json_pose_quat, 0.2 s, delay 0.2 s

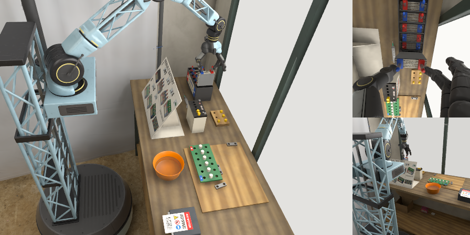R 815 291 255, 1 0 -100, 100 0 1, 66, tips 0 -48 176, 30 95 176, 0 42 178, -30 95 176. Base. Camera 257 -1061 1168, 20 70 -68, 98 -21 8
{"arm": {"position": [0.815, 0.291, 0.255], "rotation": [0.004, 0.706, 0.708, 0.004], "gripper": 0.066, "thumb": [0.000, -0.048, 0.176], "index": [0.030, 0.095, 0.176], "middle": [0.000, 0.042, 0.178], "ring": [-0.030, 0.095, 0.176]}, "base": [0.000, 0.000, 0.000]}

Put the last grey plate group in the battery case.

{"arm": {"position": [0.815, 0.291, 0.250], "gripper": 0.051, "thumb": [0.000, -0.021, 0.170], "index": [0.030, 0.094, 0.176], "middle": [0.000, 0.004, 0.167], "ring": [-0.030, 0.094, 0.176]}}
